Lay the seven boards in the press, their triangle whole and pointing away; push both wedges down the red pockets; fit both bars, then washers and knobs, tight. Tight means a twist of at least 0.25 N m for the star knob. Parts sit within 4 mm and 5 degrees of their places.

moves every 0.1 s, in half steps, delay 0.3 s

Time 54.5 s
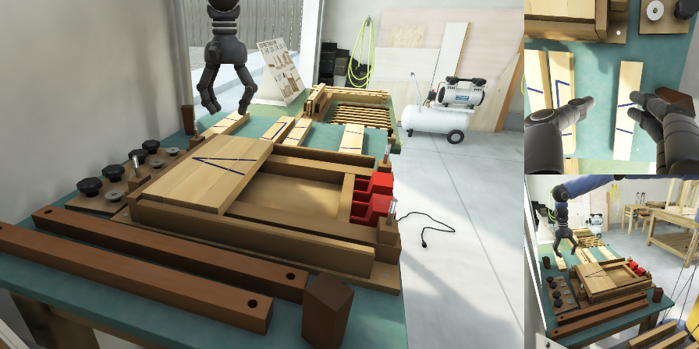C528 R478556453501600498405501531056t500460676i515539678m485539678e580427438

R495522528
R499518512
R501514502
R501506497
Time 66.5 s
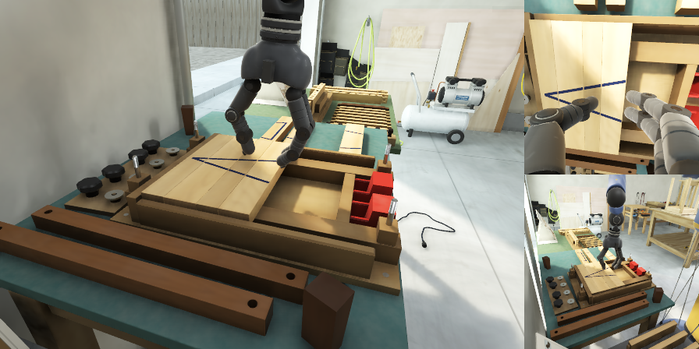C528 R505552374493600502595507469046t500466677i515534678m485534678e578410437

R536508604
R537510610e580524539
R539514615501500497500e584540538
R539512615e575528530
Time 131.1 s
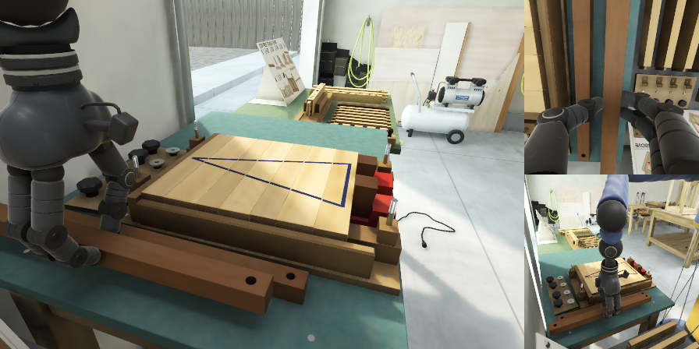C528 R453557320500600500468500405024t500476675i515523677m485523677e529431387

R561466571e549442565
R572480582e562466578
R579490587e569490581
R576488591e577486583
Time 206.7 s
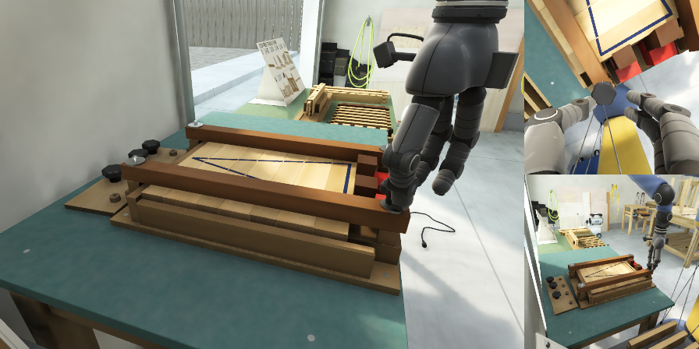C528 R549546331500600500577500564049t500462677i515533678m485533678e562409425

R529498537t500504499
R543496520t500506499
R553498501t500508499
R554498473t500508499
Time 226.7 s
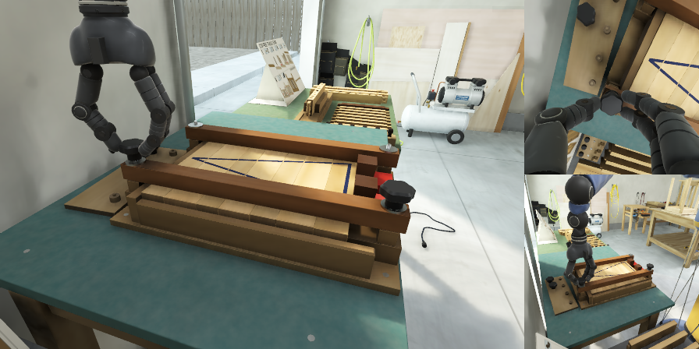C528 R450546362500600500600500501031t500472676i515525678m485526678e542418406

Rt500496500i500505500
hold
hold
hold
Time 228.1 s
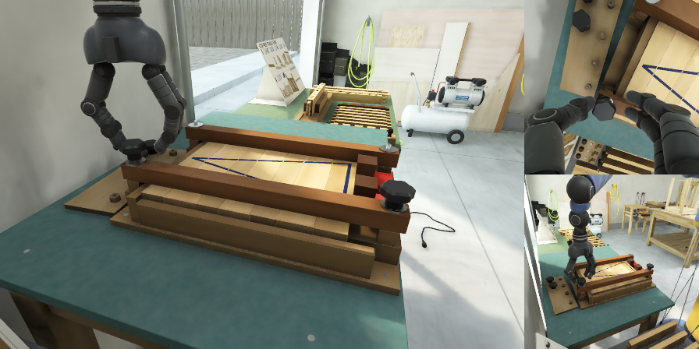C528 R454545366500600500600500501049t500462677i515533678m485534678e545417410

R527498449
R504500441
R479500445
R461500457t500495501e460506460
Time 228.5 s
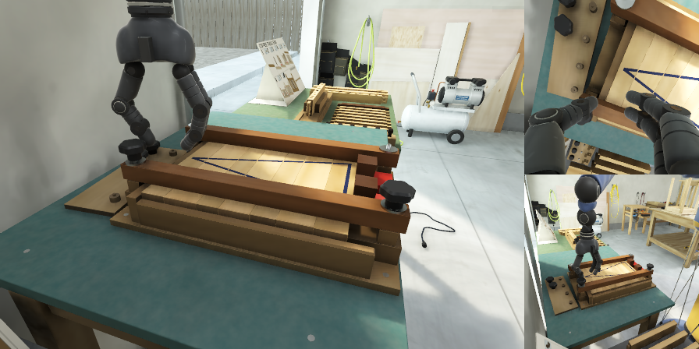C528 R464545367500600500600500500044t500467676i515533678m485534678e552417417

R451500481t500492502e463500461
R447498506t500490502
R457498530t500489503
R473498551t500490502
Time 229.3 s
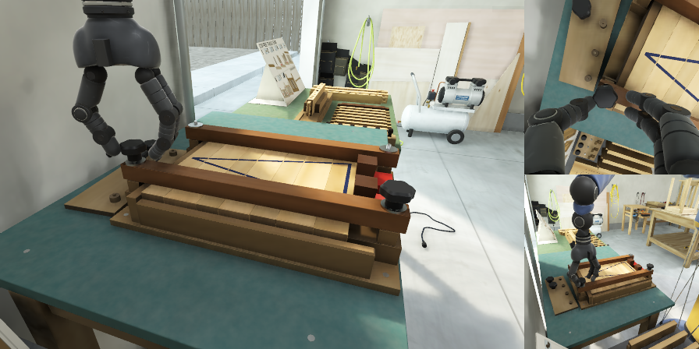C528 R453546361501600500600499502050t500461678i515533678m485534678e543418407

R548498488t500506499
R542498468t500508498
R526498447t500507498
R505500438t500502499
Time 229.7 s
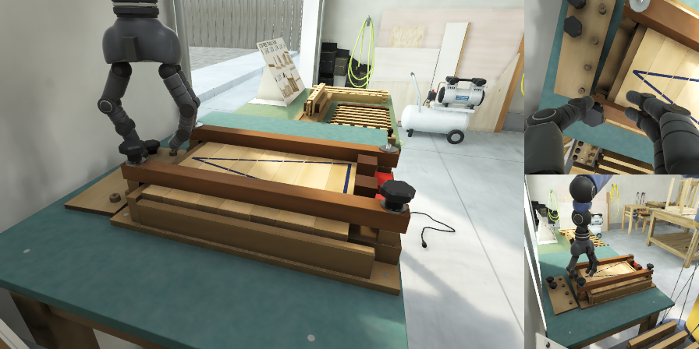C528 R459546369500600500600500501052t500458678i515533678m485534678e549417415

R479500443
R459500458t500496501
R449500482t500493502
R449500507t500491503
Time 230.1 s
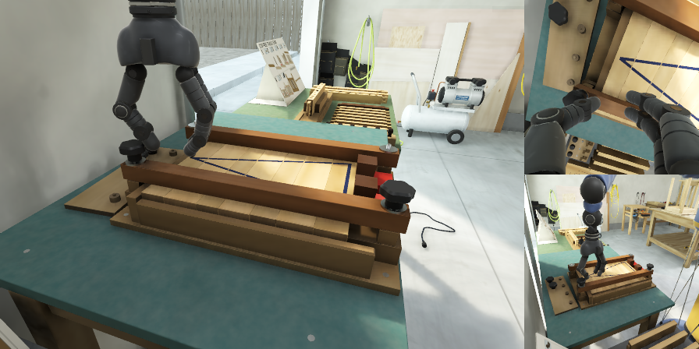C528 R466546361500600500600500500040t500470675i515533678m485534678e550418415

R458498532t500490503
R470498550t500490503e493498495
R495498555e508496511
R518496547e520496525
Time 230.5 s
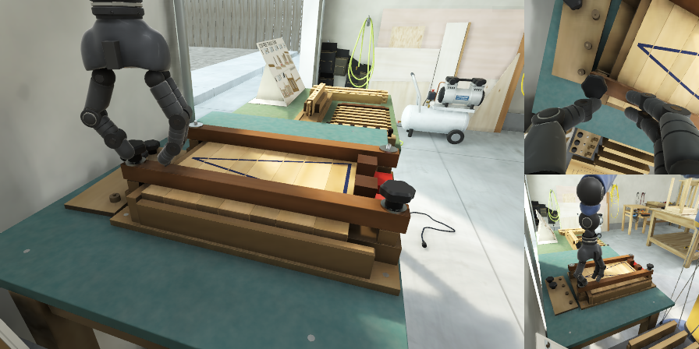C528 R458546355501600500600499502039t500472675i515533678m485534678e543419408

R539496531t500503499
R547496511t500504499
R548498488t500506498
R541498466t500507498
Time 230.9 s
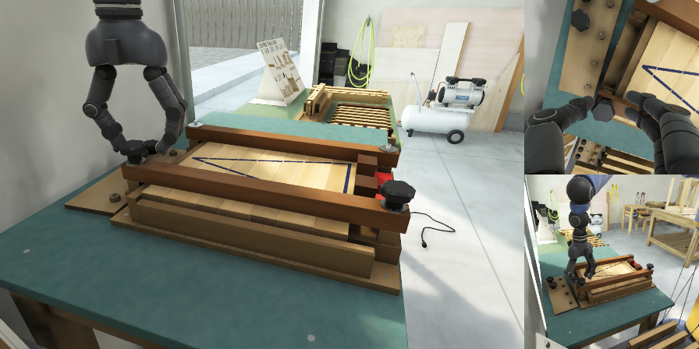C528 R454546367501600500600499501051t500460678i515533678m485534678e545417411

R524498448t500507499
R503500439
R479500445t500498501
R460500460t500495501
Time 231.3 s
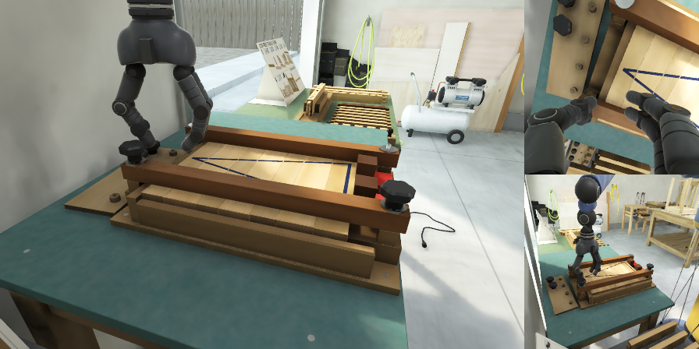C528 R465546367500600500600500500045t500466676i515533678m485534678e552417417

R449500482t500493501
R447500506t500491502
R455498531t500490502
R472498549t500490502
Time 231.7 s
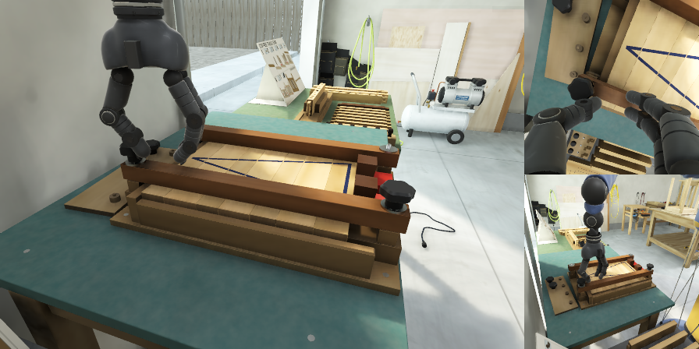C528 R463546357500600500600500501039t500472675i515533678m485534678e546418411

R495498555
R518496550
R538496532t500503500e526492531
R550496512t500505499
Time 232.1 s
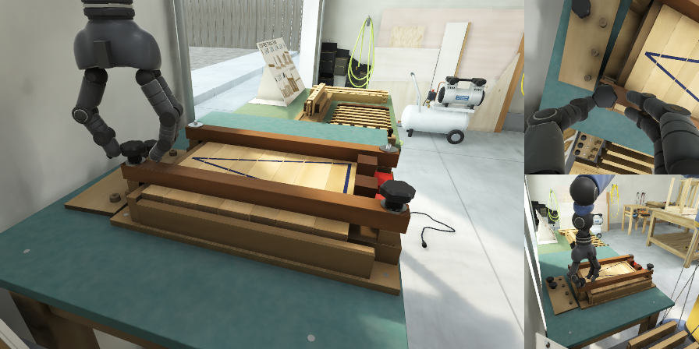C528 R453546360501600500600499502050t500461677i515533678m485534678e543419407

R546498489t500505499
R541498466t500507499
R524498448t500506499
R502500440
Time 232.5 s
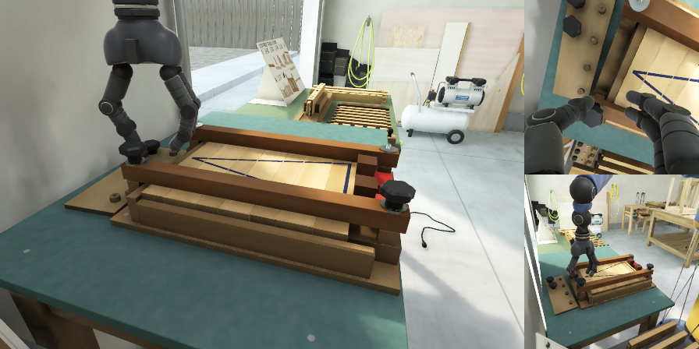C528 R460546369500600500600500501052t500459678i515533678m485534678e549417415

R478500446
R461500457t500495501
R447500478t500493502
R442500502t500491502
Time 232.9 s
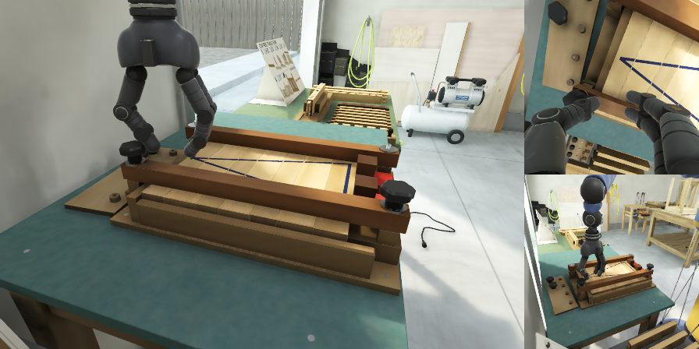C528 R466546361500600500600500501040t500470675i515533678m485534678e550417415

R448500530t500491502
R461498546500494500500t500493502
R479496532501462502500t500496501
R495496507501426502500t500499500e489468488
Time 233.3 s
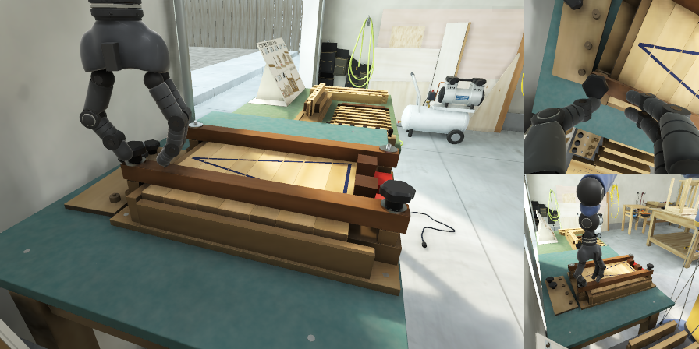C528 R457546355500600500600500502041t500470676i515533678m485534678e542419407

R499496494501406502500t500503499
R498494492501400502500
R500496496500400500500
R500496500500398500500
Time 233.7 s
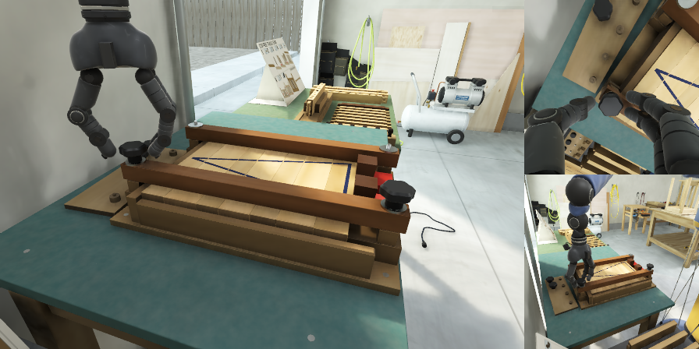C528 R450547362500600500595500531050t500461678i515533678m485534678e541415405

R501498497500398500500t500501500
R501498497500400500500
R503498496500430500500
R503496496500470500500
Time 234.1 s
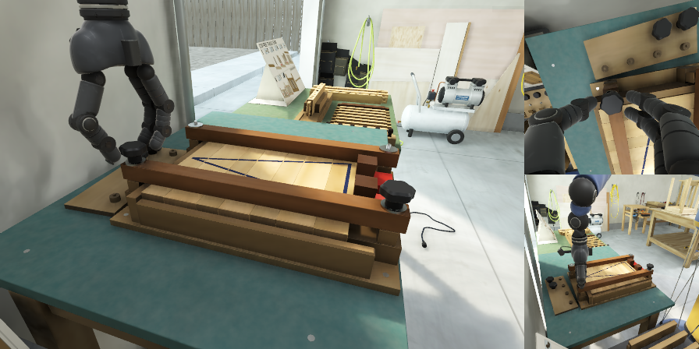C528 R450547362500600500545500589047t500464677i515533678m485534678e538406401

hold
hold
hold
hold
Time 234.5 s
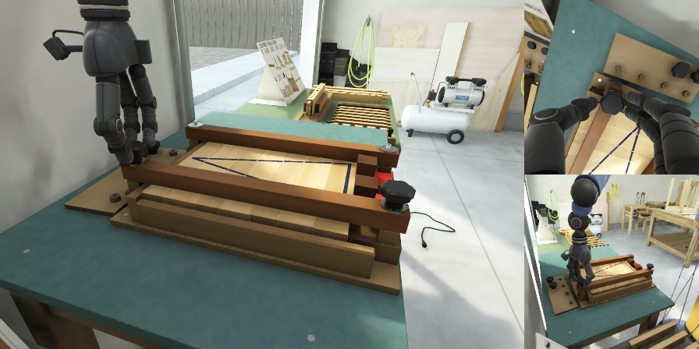C528 R450547362500600500496500600046t500465677i515533678m485534678e537400398

R504496495501504502500t500506500i500494500m500494500
R509494495501506502500t500512500i500488500m500488500
R507496496500506500500t500512500i500488500m500488500
R503498496498506501500t500501500i500499500m500499500
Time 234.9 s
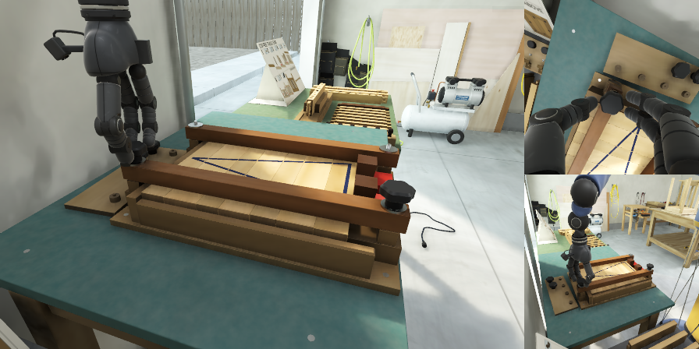C528 R450547362500600500495500600046t500465677i515533678m485534678e537400398

R501498497500504500500t500507497i500494497m500497498
R501500497500510500500t500515493i500487495m500491496
R499500494500544500500t500522491i500483494m500486495e499522503
R499498494500582500500t500520492i500483494
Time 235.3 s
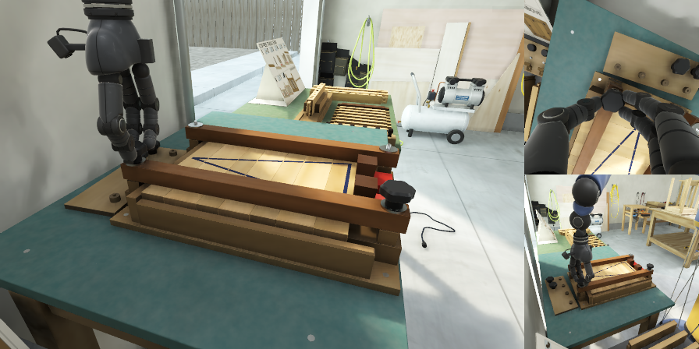C528 R451546361499600500499500600029t500473677i515526679m485523678e538400399

R497496495500598500500t500520492i500481494m500489496
R496498497500602500500
R496498497500602500500
R496496497500600500500m500490497
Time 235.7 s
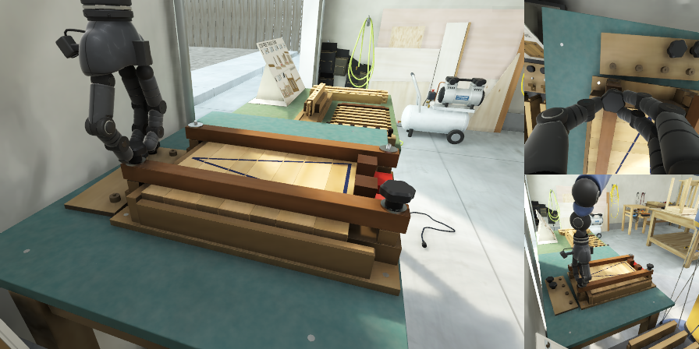C528 R451547361499600500533500594025t500475676i515526678m485520676e538404401

R497496499500600500500
R496498500500602500500
R496498500500600500500e500538500
R496496502500600500500
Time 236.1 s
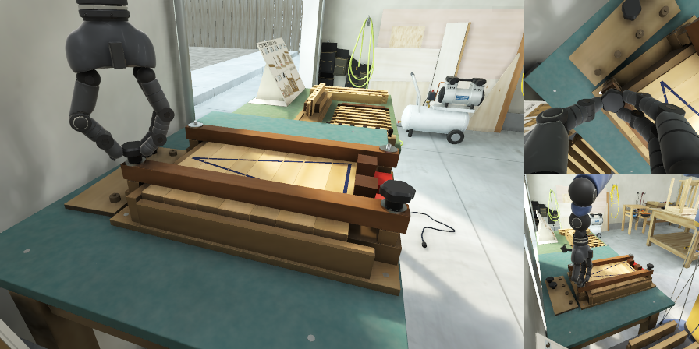C528 R450547360500600500590500543025t500475676i515526678m485520676e540414404

R496498502500602500500
R499498503501596502500
R501498502501564502500e500514500
R500498500500532500500
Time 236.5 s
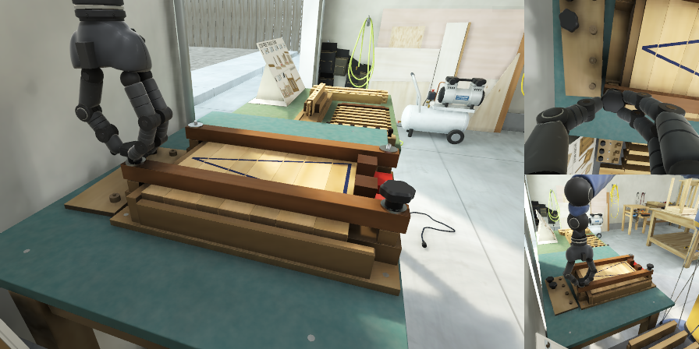C528 R449547361501600500594499467025t500475676i515526678m485520676e541423406

R502498499500512500500
hold
hold
R500498500501536502500e488468491
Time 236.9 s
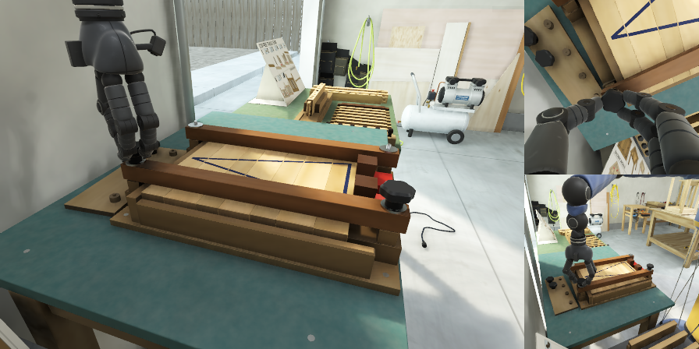C528 R449547361501600500566499425025t500475675i515526678m485520676e542427406

R500498500501570502500e485464490
R501498502500580500500e492484493
R501496502500582500500e495494496
R503498501500582500500
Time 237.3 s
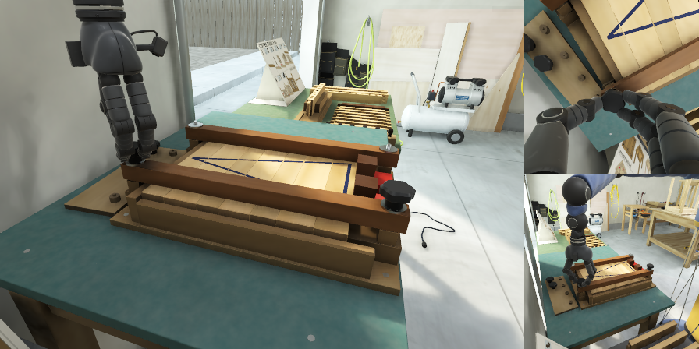C528 R449547361500600500556499417025t500476675i515526678m485520676e542424406

R503498501500576500500t500519493m500489496e500510500
R502496499502554499500e494494494
R501498497503530501500e493492490
R501496497500512500500
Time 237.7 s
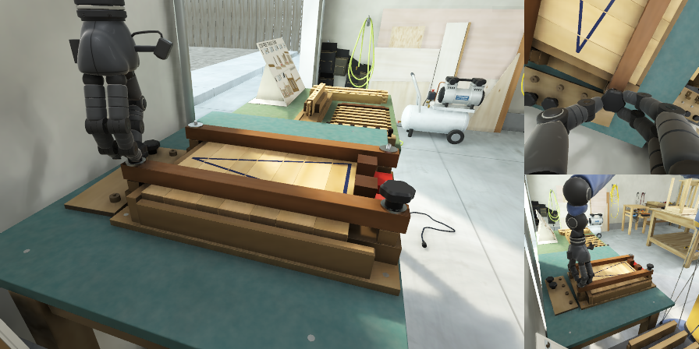C528 R449547362500600499497499400025t500476675i515526678m485520677e542422406

R501498497500504500500
hold
hold
R501498497500526500500
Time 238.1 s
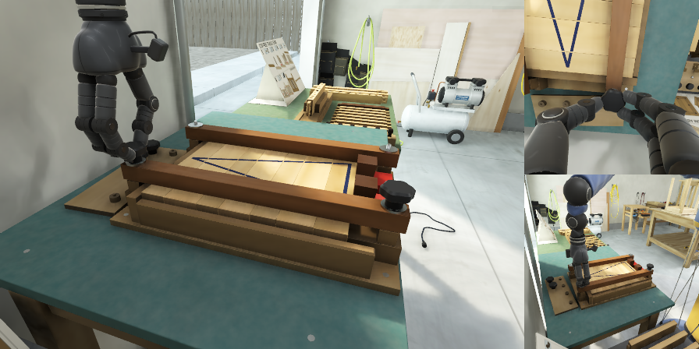C528 R449547362500600500471500404025t500475676i515526678m485520677e541420406

R504498498500552500500e501518502
R504498498502562499500e496498497
R504498498502558499500
R504496498500544500500e500506500
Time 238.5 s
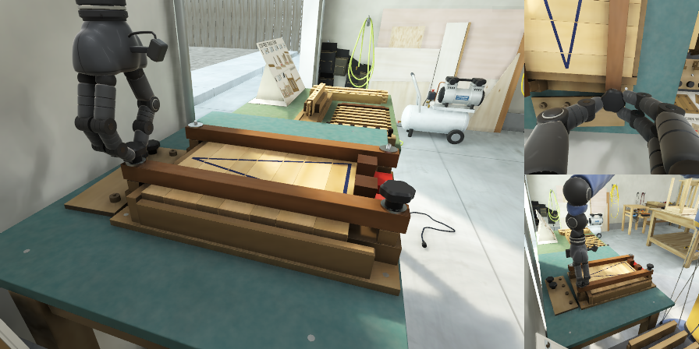C528 R449547363501600499464500407025t500475676i515526678m485520676e542421406

R502498499500526500500
R501498497503514501500
hold
R501498497500502500500
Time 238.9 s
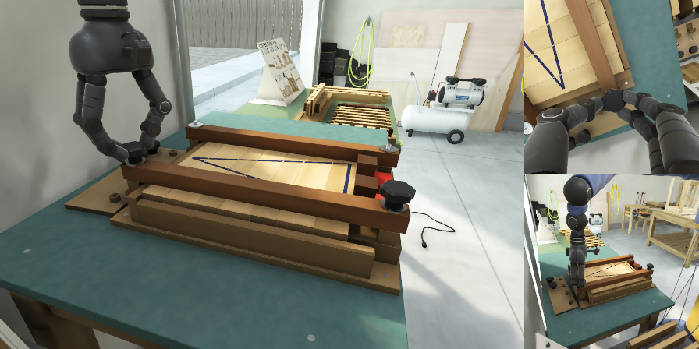C528 R450547363501600499430500428025t500475676i515526678m485520677e542421407

hold
hold
R501496497t500515495i500485495m500491497
R501496497500500500500t500505499i500495499m500497499
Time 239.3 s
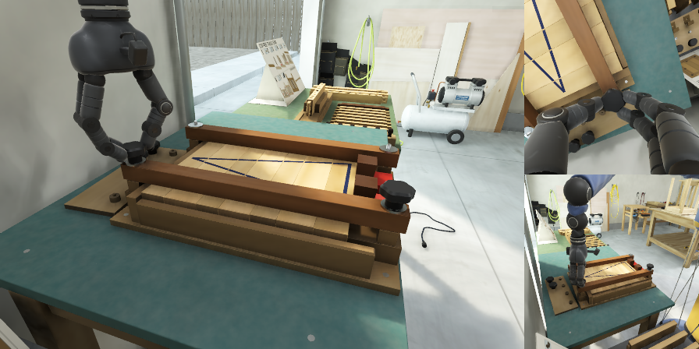C528 R450547363500600500427500431025t500475676i515526678m485520676e542421407

Rt500499500i500501500m500501500
R501494497t500498500i500502500m500502500
R503488496t500497500i500503500m500503500
R503480496t500496500i500503500m500504500
R500474500500498500500t500493500i500506500m500510501
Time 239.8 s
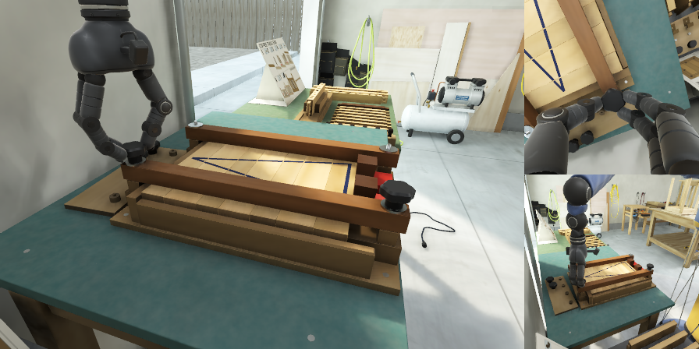C528 R450547363500600499428500431027t500474676i515527678m485521677e542421407

R497468504500490500500i500503500
R494468510502476499500e491446487
R492470518502464499500t500499500e490440485
R487478527500448500500e492472489
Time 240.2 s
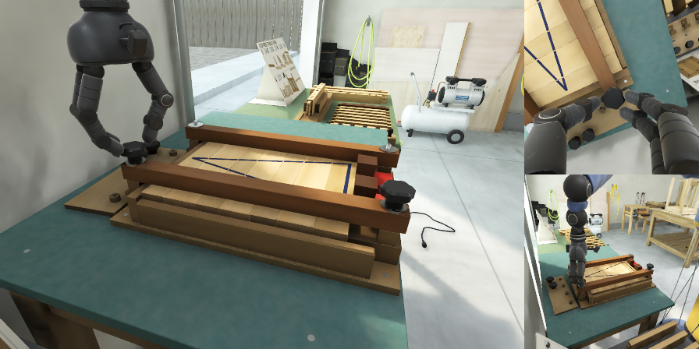C528 R450543363500600499428500431037t500469676i515531678m485526677e543419407

R483490541500434500500e493492492
R482504546500424500500e492494489
R481508549500416500500m500501500e489486483
R479504550501414502500e483482477
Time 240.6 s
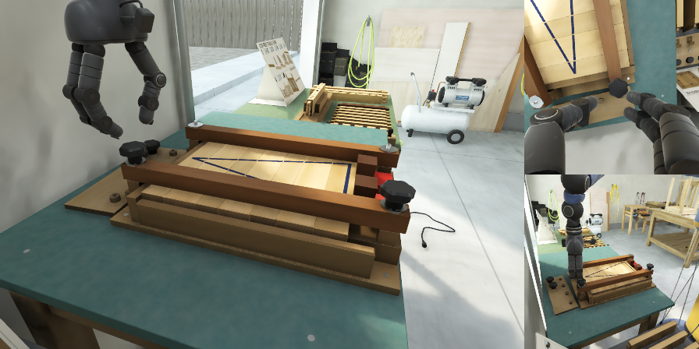C528 R447537368500600500450500413044t500466676i515533678m485532678e542409406

R479506550501412502500e482486476
R479506550501412502500e481488474
R479506550501414502500e480490472
R480506552501414502500e479492470
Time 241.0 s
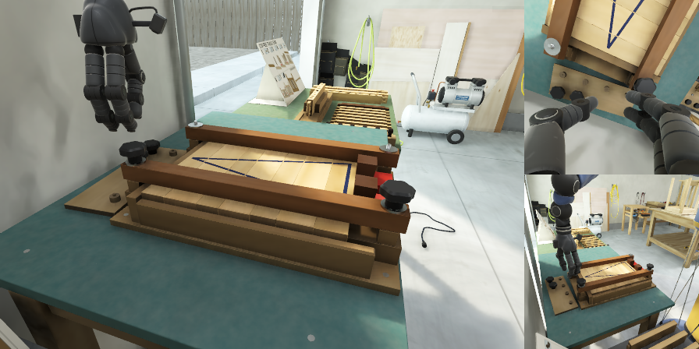C528 R443540379501600499511499401045t500466676i515533678m485533678e540405403

R480510552501414502500e480502472
R482514546501420502500e482526480
R483518541503428501500e490546494
R488534532503442501500e488568495
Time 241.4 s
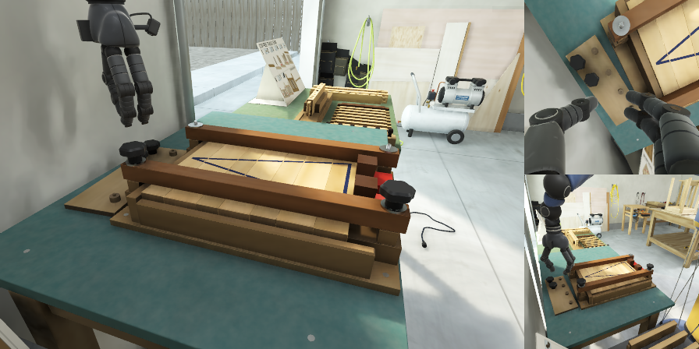C528 R438542391501600499571499429045t500466676i515533678m485533678e536401397

R490546524501458502500e489576492
R496550514501474502500e490572494
R498548505503486501500e492570489
R500538500503494501500e492558486
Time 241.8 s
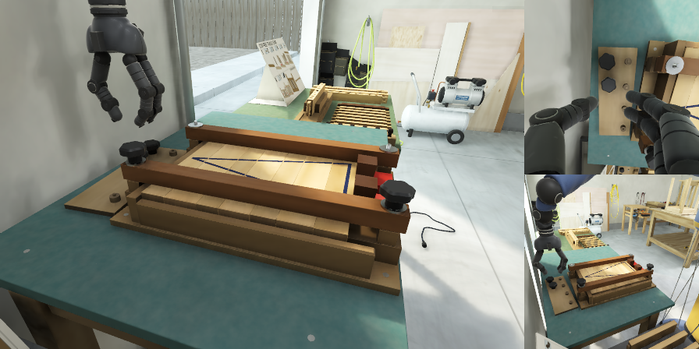C528 R434546400501600500596499472045t500466676i515533678m485533678e534408395

R503526496e493542488
R502508499e497528490
Re495526491
hold
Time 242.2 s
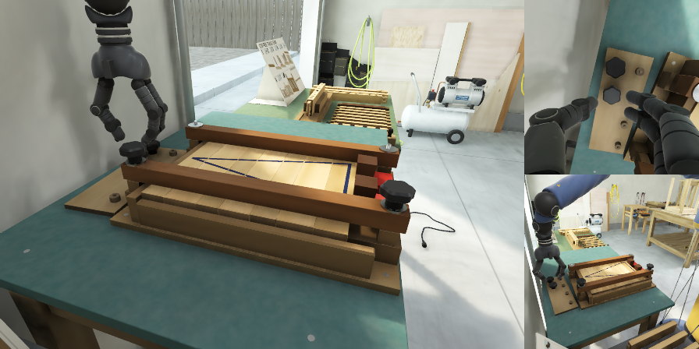C528 R433558403501600500600499491045t500466676i515533678m485533678e533421395

hold
hold
R499504498
R500514500
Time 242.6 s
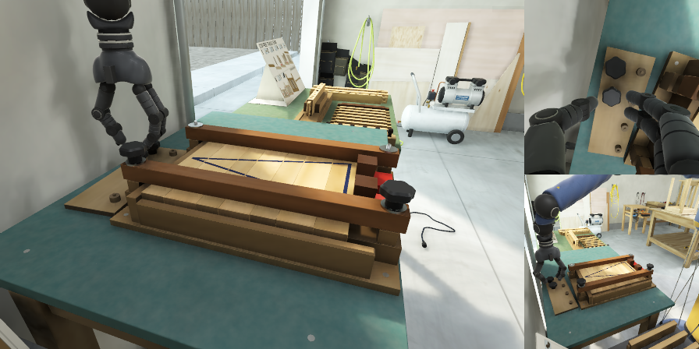C528 R433560403500600500600500490045t500466676i515533678m485533678e533423395

R502522499e495548487
R501526497e498556488
R504524498e494550485
R503518496e495540482
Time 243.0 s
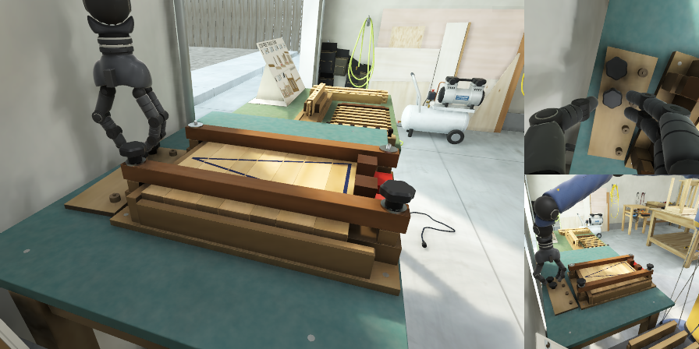C528 R433562404500600500600500490045t500466676i515533678m485533678e533425394

hold
hold
R501496497
hold
